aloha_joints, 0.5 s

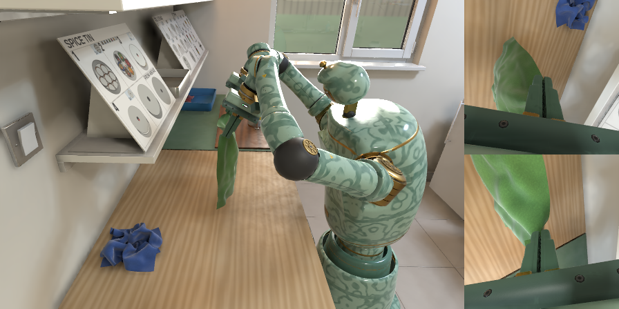R joints 149 28 -92 100 -115 113 -56, 547 -100 319, 46 0 -89, 89 1 46, 2. L joints 133 28 -72 101 142 -136 34, 546 111 320, 46 -1 -89, 89 0 46, 2. Torso joints 152. Base. Camera 513 913 676, 2 -88 -47, -100 -3 2
[2.330, 0.495, -1.253, 1.759, 2.486, -2.375, 0.587, 0.02, 2.595, 0.491, -1.598, 1.740, -2.015, 1.973, -0.977, 0.02, 0.152, 0.000, 0.000, 0.000]

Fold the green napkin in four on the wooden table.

[2.282, 0.441, -1.222, 1.596, 2.399, -2.394, 0.469, 0.02, 2.578, 0.444, -1.635, 1.575, -2.023, 1.941, -1.082, 0.03, 0.152, 0.000, 0.000, 0.000]
